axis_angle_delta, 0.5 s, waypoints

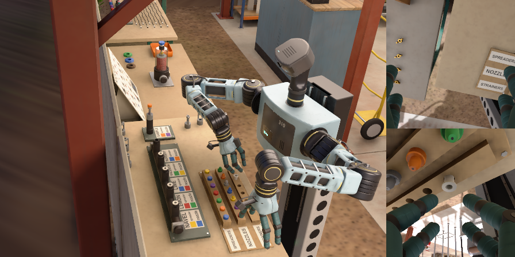R 238 -52 959, -31 37 -88, -77 -64 0, 26, tips 19 -21 131, 19 21 131, -19 21 131, -19 -21 131. L 462 401 1126, 0 0 -100, 0 -100 0, 112, tips 19 66 131, 19 -66 131, -19 -66 131, -19 66 131. Base. Camera 1113 1166 2076, -40 -74 -54, -89 45 5

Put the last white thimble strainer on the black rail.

right position: -0.6 0.9 -3.2; gripper: 2.6; thumb: 0.0 0.0 0.0; index: 0.0 0.0 0.0; middle: 0.0 0.0 0.0; ring: 0.0 0.0 0.0
left position: 0.0 0.0 0.0; rotation: 0.45 -0.89 -0.01 0.1
base: 0.0 0.0 0.0
